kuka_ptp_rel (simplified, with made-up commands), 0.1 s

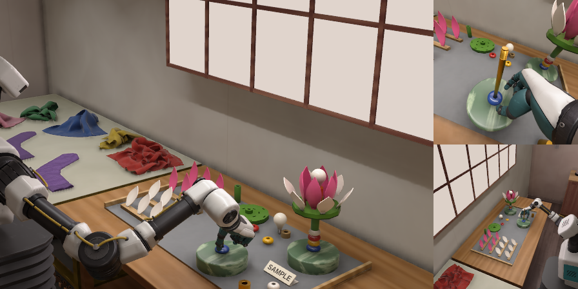R joints 40 64 83 85 -81 4, 537 -507 80, -2 41 -91, 100 2 -1, 28, tips 15 17 125, 15 75 125, 6 45 63, -10 42 56, -22 42 51. Torso joints 190. Base. Camera -442 -1709 915, 58 75 -33, 79 -61 1

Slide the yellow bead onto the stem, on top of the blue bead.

PTP_REL {A1 3.64, A2 -3.40, A3 -1.45, A4 -6.93, A5 -2.37, A6 3.80}
GRIP(33.3)
SET_middle({middle_x 0.0, middle_y -0.2, middle_z 2.4})
SET_ring({ring_x 0.0, ring_y -0.2, ring_z 1.8})
SET_little({little_x 0.5, little_y -0.3, little_z 1.3})
